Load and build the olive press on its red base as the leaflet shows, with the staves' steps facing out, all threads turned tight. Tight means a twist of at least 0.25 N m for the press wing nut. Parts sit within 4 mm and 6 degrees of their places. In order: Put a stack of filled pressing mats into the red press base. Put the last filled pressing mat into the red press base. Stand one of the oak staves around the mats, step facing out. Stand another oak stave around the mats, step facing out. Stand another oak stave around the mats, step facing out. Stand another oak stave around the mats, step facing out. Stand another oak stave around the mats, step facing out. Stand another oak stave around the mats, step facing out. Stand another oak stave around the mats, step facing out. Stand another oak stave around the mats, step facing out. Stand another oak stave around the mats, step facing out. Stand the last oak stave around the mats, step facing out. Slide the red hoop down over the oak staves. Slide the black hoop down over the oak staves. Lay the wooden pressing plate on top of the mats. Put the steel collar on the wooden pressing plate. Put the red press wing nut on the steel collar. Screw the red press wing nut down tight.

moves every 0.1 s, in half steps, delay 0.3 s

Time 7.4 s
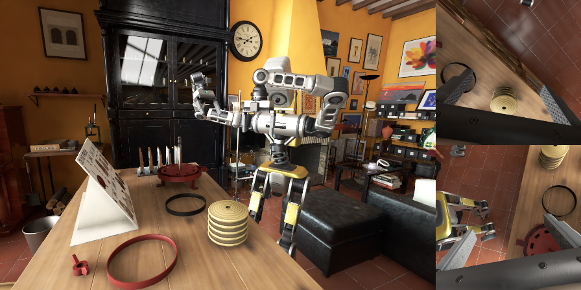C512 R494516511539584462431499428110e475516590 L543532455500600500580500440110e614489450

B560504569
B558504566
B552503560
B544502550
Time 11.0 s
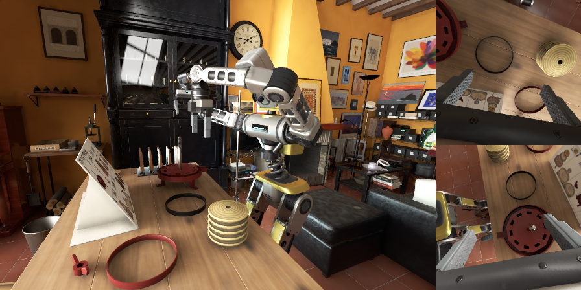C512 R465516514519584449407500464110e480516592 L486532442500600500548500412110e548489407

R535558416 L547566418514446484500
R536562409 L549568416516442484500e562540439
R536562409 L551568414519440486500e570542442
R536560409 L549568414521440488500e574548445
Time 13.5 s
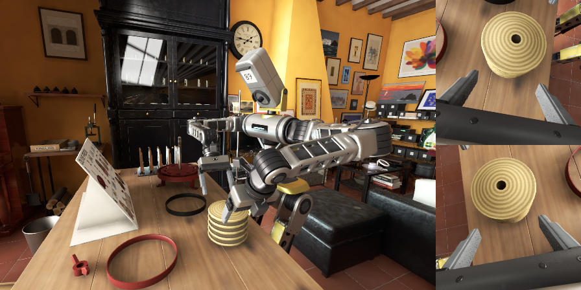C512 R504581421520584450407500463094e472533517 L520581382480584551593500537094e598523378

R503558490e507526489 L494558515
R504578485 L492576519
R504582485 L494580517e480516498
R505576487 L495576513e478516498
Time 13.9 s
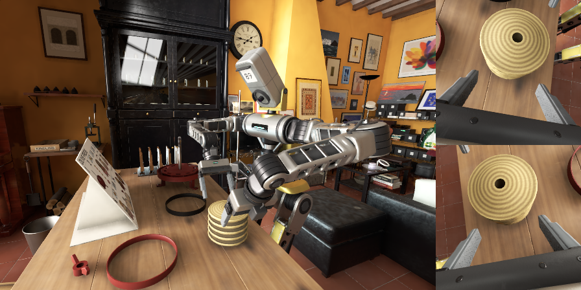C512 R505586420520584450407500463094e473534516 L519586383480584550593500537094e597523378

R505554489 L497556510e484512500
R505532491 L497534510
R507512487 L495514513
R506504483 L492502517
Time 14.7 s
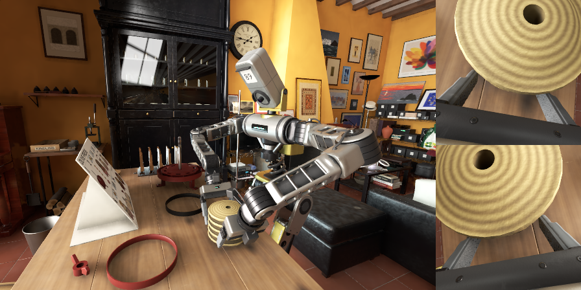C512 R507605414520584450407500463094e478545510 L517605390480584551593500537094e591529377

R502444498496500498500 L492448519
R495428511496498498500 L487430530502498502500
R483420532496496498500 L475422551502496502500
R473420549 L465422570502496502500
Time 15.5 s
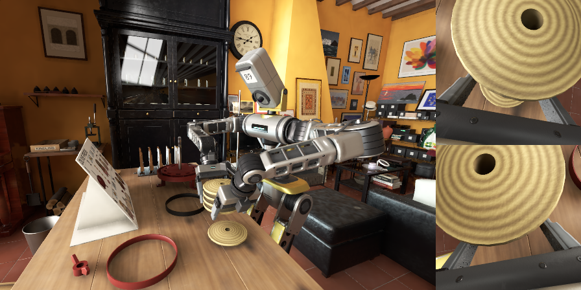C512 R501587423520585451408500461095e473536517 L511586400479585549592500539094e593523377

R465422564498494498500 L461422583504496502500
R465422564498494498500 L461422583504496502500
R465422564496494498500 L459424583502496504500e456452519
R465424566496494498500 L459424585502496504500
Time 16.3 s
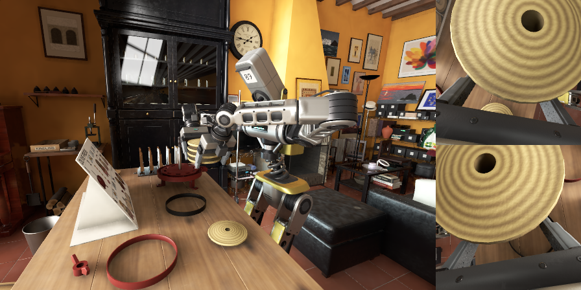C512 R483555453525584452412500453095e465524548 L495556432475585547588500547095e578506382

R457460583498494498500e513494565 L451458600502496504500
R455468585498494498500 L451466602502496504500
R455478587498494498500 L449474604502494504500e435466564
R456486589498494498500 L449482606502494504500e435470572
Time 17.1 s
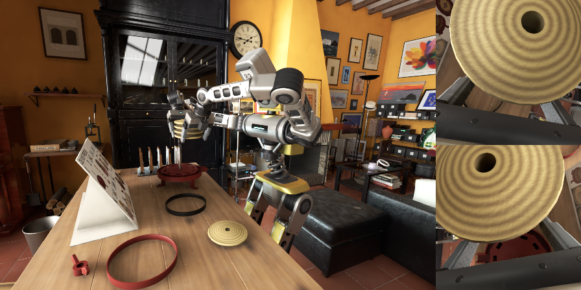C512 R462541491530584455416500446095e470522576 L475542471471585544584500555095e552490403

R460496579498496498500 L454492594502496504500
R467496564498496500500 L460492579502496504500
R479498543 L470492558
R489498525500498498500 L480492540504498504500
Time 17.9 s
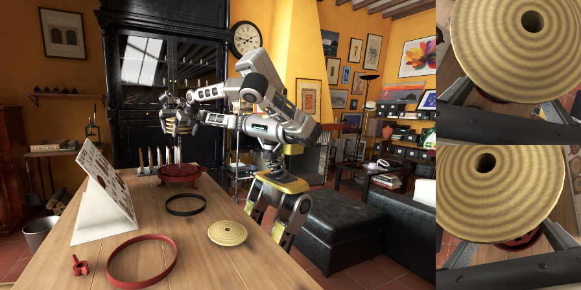C512 R445541520532584457420500441095e476525589 L460542501469585543580500560095e533489431

R507510493 L497504506
R507522493 L497516506
R505528493 L495524507
R505528493 L495524507
R507530493 L497528506
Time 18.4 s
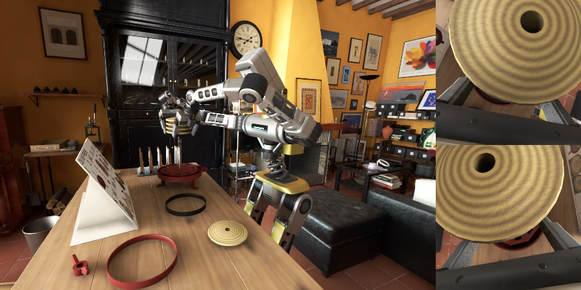C512 R445542521532584457419501441095e476525589 L460543501469585543580500559095e532490432

R507534493 L497532506
R505544493 L495540507e492510505
R505554493 L497548506
R508556495 L497552506
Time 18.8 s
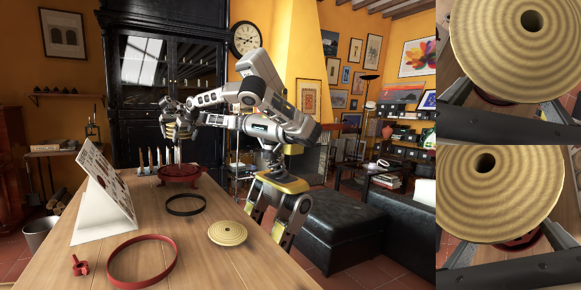C512 R445548521532584457419501441095e477527591 L459548501469585543580500559095e531492431

R507558493e507510511 L497556506
R507562493 L496558504
R505564493 L497562506
R505572493 L497568506
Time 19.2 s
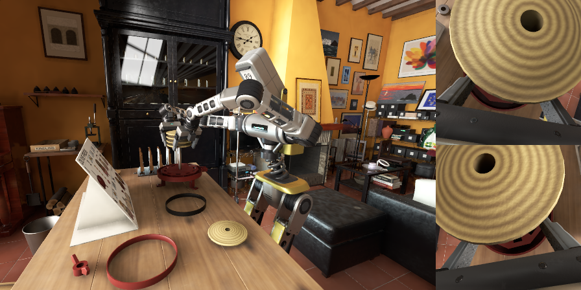C512 R445560521532584457419501441095e478531593 L459560502469585543580500559095e529495431

R505574493 L497572506
R505562493 L497560506
R505544493 L496542504
R507528493 L496524504
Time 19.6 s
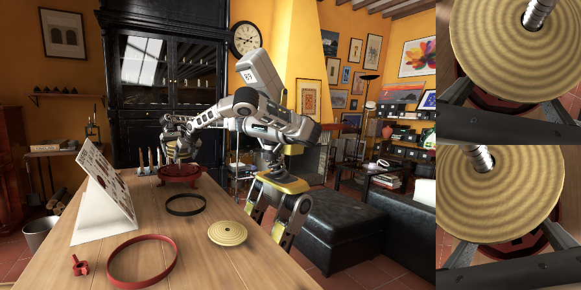C512 R445575521532584457419501441095e480534594 L459575501468584543580500559095e526501432

R505518493 L494514505
R505508493 L495504507
hold
hold
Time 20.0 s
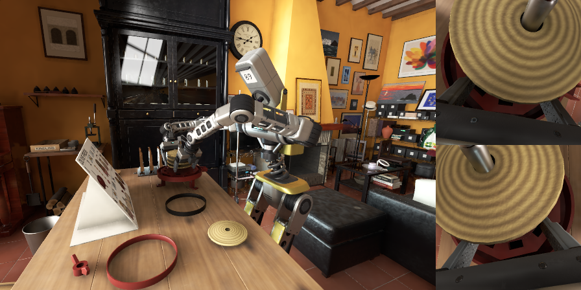C512 R445586521532584457419501441095e480537594 L460586501468584543580500559095e523507433

hold
R502496500498500500505 L500494500502500502505
R498498504 L503496494
R493498511 L507498487
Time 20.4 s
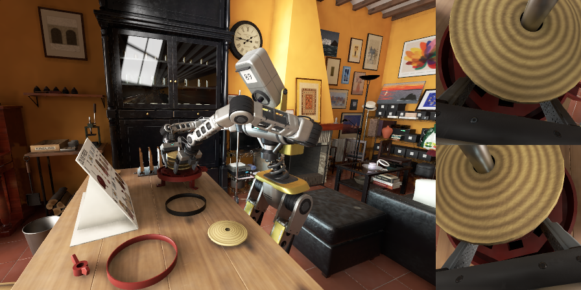C512 R445588521532584457419501441095e480537594 L460588502468585543580500559095e523508434

R490500515 L508498483
R488500517 L512502483
R486496520 L514498480
R488482517 L512484483
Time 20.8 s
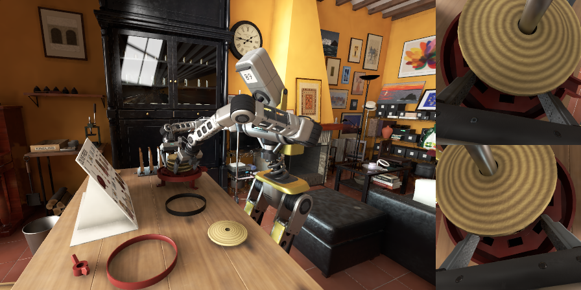C512 R444587522532584456419500441100e480537594 L461587500468584544580500559100e524507432

R491464513500500500494 L512470483
R496438502 L521456470
R505418487502502500500 L529452449498502498494
R522412459502504502500e491472491 L540476423496504498500e543476437
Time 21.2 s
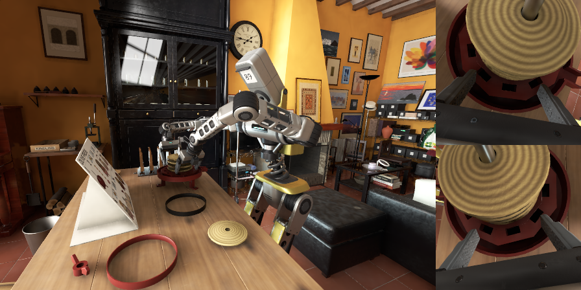C512 R442585526532584456420500441100e480537595 L463585496468584544580500560100e526504428

R537418434504504504500 L546504404496506496500e546492426
R547426418504504504500 L549518396496508496500
R552436410504506502500 L549522396496508496500
R556454405504506502500 L551522396495508494500
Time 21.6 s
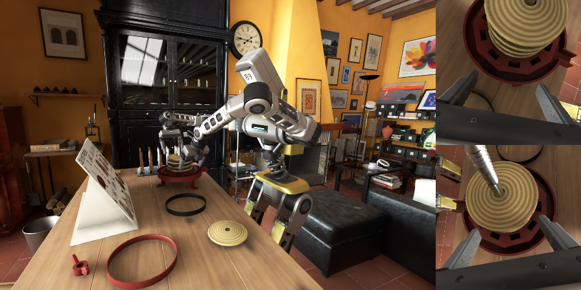C512 R444568521531585457418500442094e479532594 L471579483469585543581501558094e533498418

R557468401502506502500 L551522394493508495500
R559484397502506502500 L549522394494506497500
R559494397504506502500 L549522394494506497500e570520444
R561500397504506502500 L551522396496508496500e574534445
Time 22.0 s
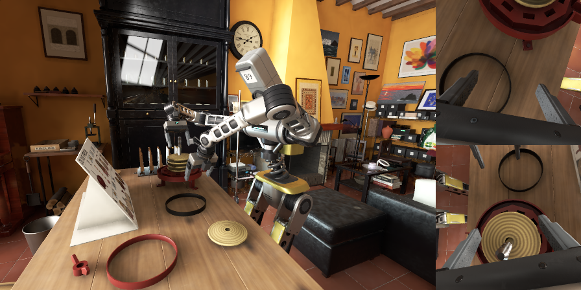C512 R456555501527587459416500446094e474528586 L482583460474587542585500553094e546501401

R561500395502506502500e477478416 L549522396496508496500e579546447
R561500395502506502500 L549522394494506497500e581552453
R559502397504506504500 L548520392494506497500
R559510399504506504500 L551520394494508497500
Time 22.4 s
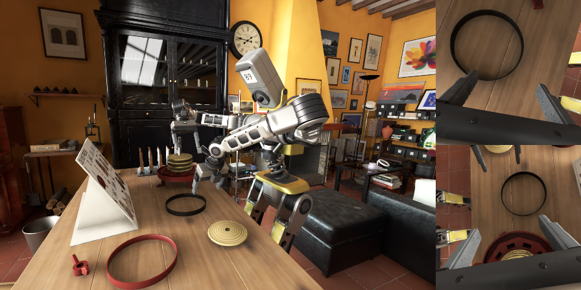C512 R470554478524589460414500449094e468525571 L493588437478589540588500548094e562507387

R559522399504506502500 L549522396494508497500
R558536403502506502500 L549522394494506497500e557530488
R554552407502506502500 L549520394494506497500e551530490
R547570416504508502500 L547520400494508497500e544518495
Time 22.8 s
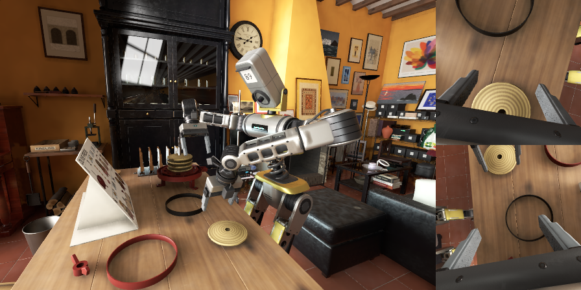C512 R483556455520590462412500453094e465521549 L504592414482591537590500543094e579516380

R542584427504508502500 L542518409494506499500
R537596436504506502500 L531514432496504498500
R532600442502506504500 L519508458498504498500
R527600451502506502500 L508504479
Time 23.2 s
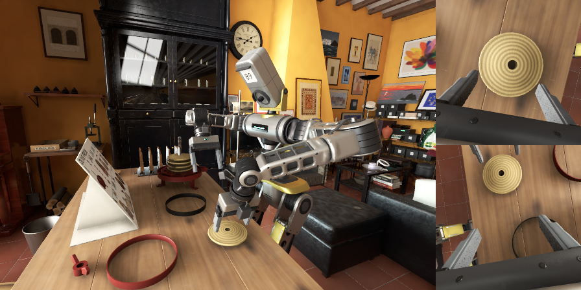C512 R495568436517592465409501458094e468522528 L515597392486593534592500539094e590522378

R523594457502504502500
R519572468502504502500
R512546479
R505522491
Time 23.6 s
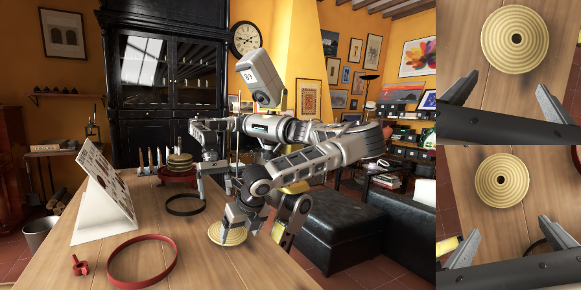C512 R502587425514593466408500462094e474531513 L519598383487593533593500537094e594524377

R500506498500500500500
R500500500
hold
R500502500 L500502500
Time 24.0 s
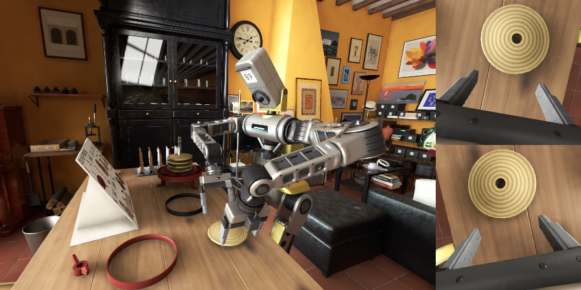C512 R505598420513594467407500463094e479537507 L519598383487594533593500537094e593524377

R502510496 L498510504
R503522492 L497522508
R505536487 L496538515
R506546485 L494546517
R505538487 L494538515
R503522490 L495522509
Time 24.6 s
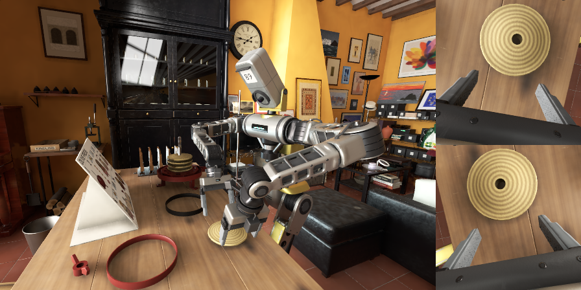C512 R505601419513594467407500463094e480538506 L519601384487594533593500537094e593524377

R503510490 L497510508
R505504487 L495504513
R504502485 L494504515
R505502487 L494502515
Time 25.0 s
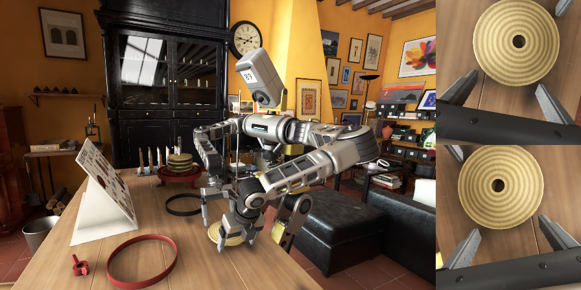C512 R506608416513594467407500463094e483543503 L517608387487594533593500537094e590527377

R505502489 L495502513
R505500489 L495500513
R505488491 L495490511
R503474492 L495474513
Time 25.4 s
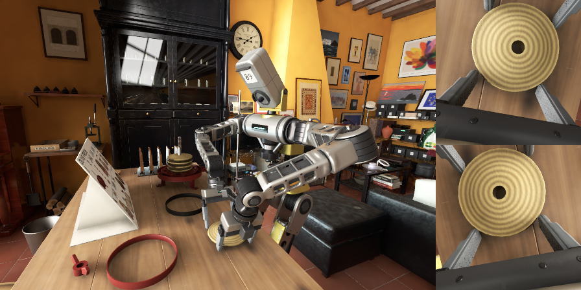C512 R507609414513594468407500463094e485543501 L517608389487594532593500537094e589527377

R500448500 L492450519e506478501
R495428511 L487430530502498502500
R483418530496498498500 L475422551502496502500
R473418549498496498500 L467420570504494502500
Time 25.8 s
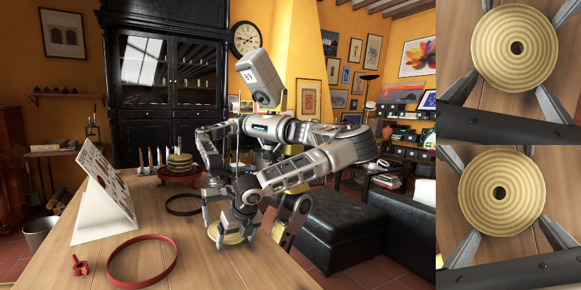C512 R507607414512594469407500463094e485542500 L517606389488594531593500537094e589526377

R466418560498494498500 L460418579504494502500
R466418560496494496500 L461420581
R467418562496494496500 L461420581504496502500e463458512
R467420562 L463420583504494502500
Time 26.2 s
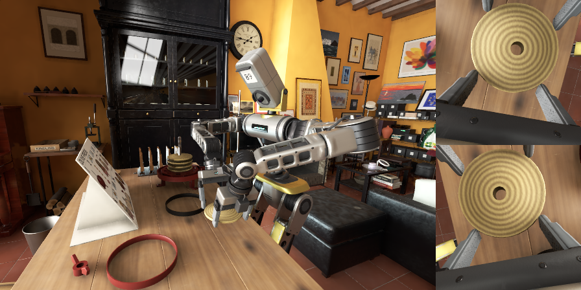C512 R502591422512594470408500461094e478533508 L512591398487594531592500539094e589520378

R467420562496494498500 L463420583
R465418562496494498500 L461420581502496502500
R465418562498494498500 L461420581502496502500
R465422562498494498500 L461420583504496504500e455452531
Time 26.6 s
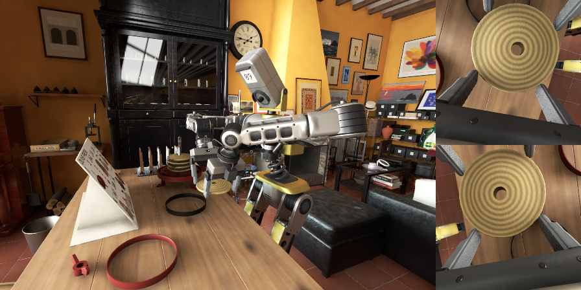C512 R494574436514594470410500457094e470525523 L505574413486594530590500543094e582511380

R465426564498494498500 L461424585504496504500e454450537
R462430571498494498500 L458430589504496504500
R460438575496494498500e500482574 L456438593504496504500
R458446579496494498500e504484572 L454444598502496504500
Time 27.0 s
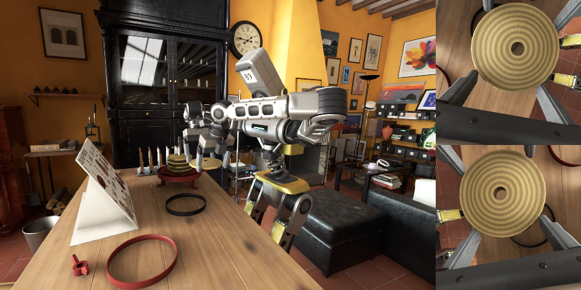C512 R485558451515594470411500453094e467519538 L497558428485594529588500547094e572502386

R457456583498494498500 L453454602502494502500
R453466586498494498500 L449464604504494502500
R451476588498494498500 L447474604504496504500
R453484588498496498500 L447484606504496504500e440482575
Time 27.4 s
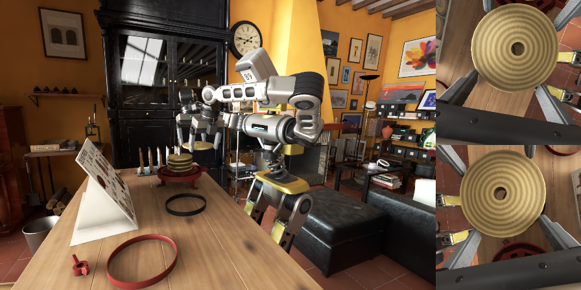C512 R475545468517594471414499450094e466515553 L488545446483594529586500551095e560492396

R454492590498496498500 L450490608502496504500
R452496592498494498500 L448494608502494504500
R452500592498494498500 L448496608504494504500
R453500588498496498500 L449496606504494504500
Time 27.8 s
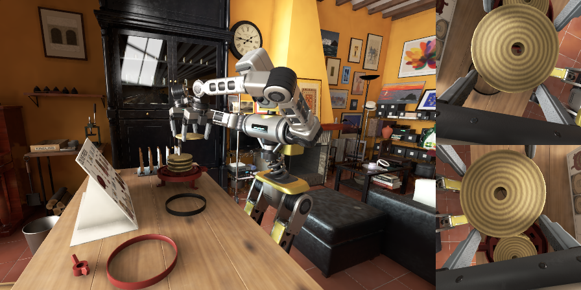C512 R463540488518594472416500446094e469516569 L477540466483594528584499554095e546488411

R458498579498496498500 L454496596
R465498566498496498500e515500530 L459496583502496504500
R477498547 L471498562
R487498528 L481496542504498504500
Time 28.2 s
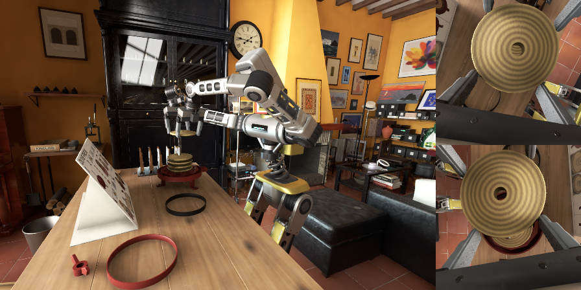C512 R452540509520594472418500442094e472519581 L466540488481594527582499558095e534488429

R497498508 L488496523
R502498498
hold
hold
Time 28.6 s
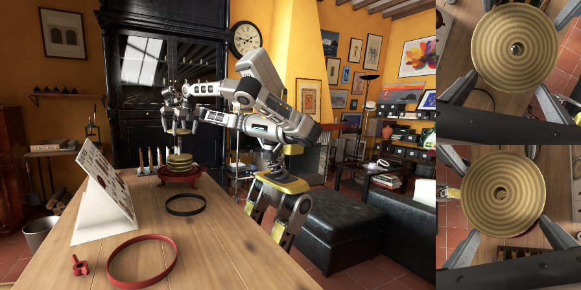C512 R445539521521594472420500440094e475520586 L460540500481594527580500559095e529491442

R505512493 L495508507
R505524493 L497522506
R505530493 L495528507
R505532493 L497530506
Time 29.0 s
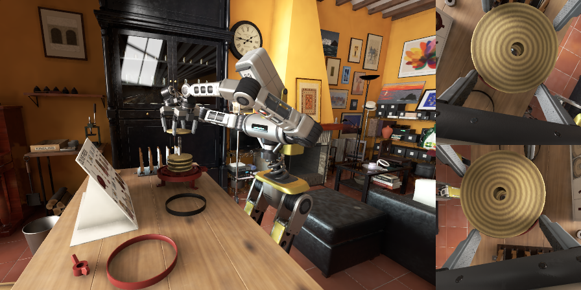C512 R445540521520594472419500441094e475520586 L460540501481594527581500559095e529491443

R505538493 L497536506
R505546493 L497544506e496508496
R505564493 L495562507
R505576493 L495574507
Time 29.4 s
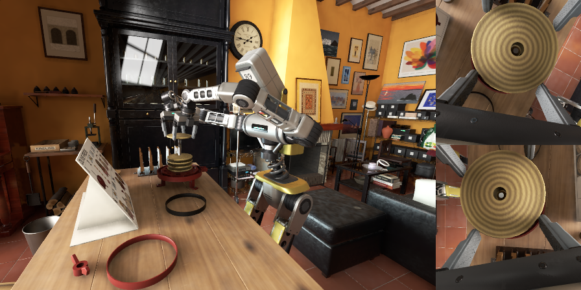C512 R445547521520594473420500441094e476522588 L460547501480594527581500559095e528493441

R505570493 L497568506
R505554493 L497550506
R507536493 L497534506
R505522493 L497520506
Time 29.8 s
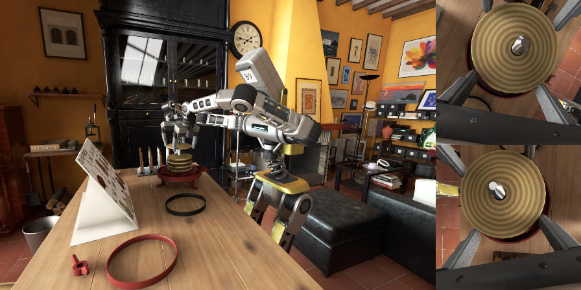C512 R445561521521594473420500441094e477527591 L460561501481594527581499559095e526497440

R505510493 L497508506
R505504493 L497500506
hold
hold
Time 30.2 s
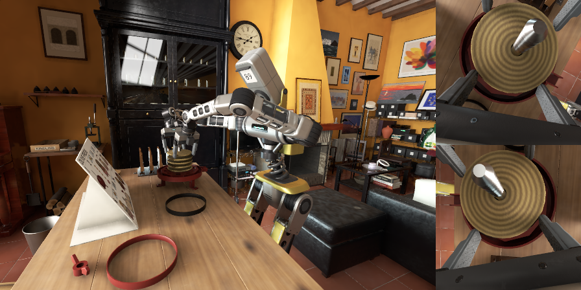C512 R445568521520594472420500441094e478529592 L460569501480594527581500559095e524501440

hold
R500498500498500498505 L500498498502498502505
R495498507 L507498491
R490500517500500500500 L512498481
R486496522 L514496478
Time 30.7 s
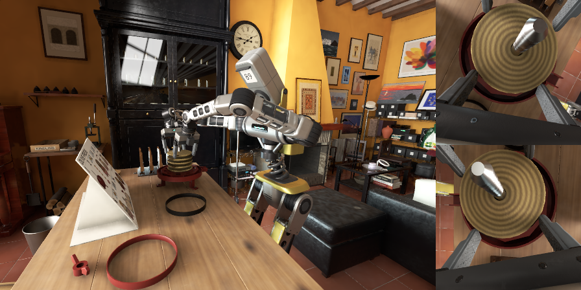C512 R445568521520594472420500441094e478530592 L460569501480594527581500559095e524501440

R486484520 L512482481
R492470515500502500460 L512466481500500500462
R504456514502506502460 L523448467
R519450512507512505460 L534440446500498502500
